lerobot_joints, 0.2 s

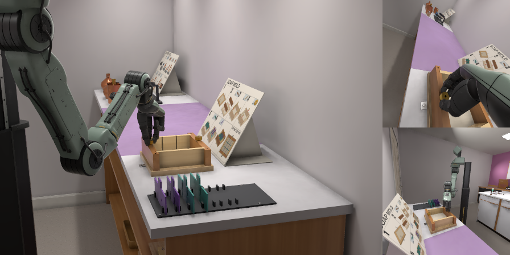R joints -91 21 107 5 -91 -7, 33 590 99, 0 0 -100, -16 99 0, 16, tips 18 39 148, 31 74 150, 8 74 149, -14 49 72. Torso joints 686. Base. Camera 984 -833 559, -46 85 -24, 88 48 -1
{"j1.pos": -90.9, "j2.pos": 20.5, "j3.pos": 106.9, "j4.pos": 5.1, "j5.pos": -90.9, "j6.pos": -6.7, "grip.pos": 14, "thumb_x.pos": 18.2, "thumb_y.pos": 39.0, "thumb_z.pos": 148.0, "index_x.pos": 30.9, "index_y.pos": 74.0, "index_z.pos": 149.5, "middle_x.pos": 7.7, "middle_y.pos": 74.4, "middle_z.pos": 149.3, "ring_x.pos": -13.6, "ring_y.pos": 49.2, "ring_z.pos": 71.7, "t1.pos": 685.6, "forward.pos": 0.0, "left.pos": 0.0, "turn_left.pos": 0.0}

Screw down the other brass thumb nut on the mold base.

{"j1.pos": -92.6, "j2.pos": 19.9, "j3.pos": 107.9, "j4.pos": 0.0, "j5.pos": -90.5, "j6.pos": 0.3, "grip.pos": 1, "thumb_x.pos": 23.6, "thumb_y.pos": 71.8, "thumb_z.pos": 135.1, "index_x.pos": 27.9, "index_y.pos": 58.4, "index_z.pos": 143.9, "middle_x.pos": 7.1, "middle_y.pos": 59.5, "middle_z.pos": 142.7, "ring_x.pos": -13.6, "ring_y.pos": 50.2, "ring_z.pos": 68.7, "t1.pos": 685.7, "forward.pos": 0.0, "left.pos": 0.0, "turn_left.pos": 0.0}
